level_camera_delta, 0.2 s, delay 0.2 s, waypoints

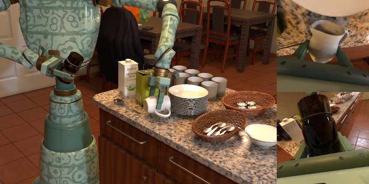R -281 474 1458, 94 23 -23, -24 1 -97, 73. L 77 570 1354, -17 96 -20, 36 -13 -92, 74. Camera 1533, 1 36 93, 100 -2 0

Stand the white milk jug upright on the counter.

R500500500500499500490 L498492489519502457495
